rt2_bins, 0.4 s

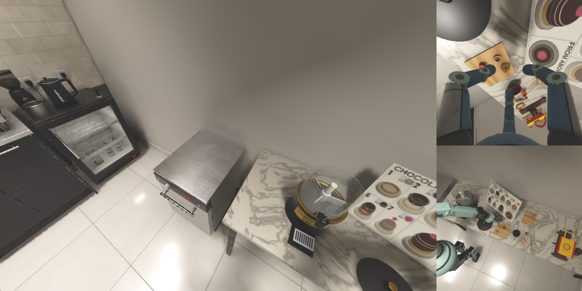R 420 -385 162, 25 -27 -93, 55 -75 37, 54, tips 0 -35 147, 30 18 147, -30 18 147. Base. Camera 44 253 744, 63 38 -68, 52 -86 0

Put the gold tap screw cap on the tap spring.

0 130 83 92 172 165 116 158 128 128 128 128 128 128 128 128 128 128 128 128
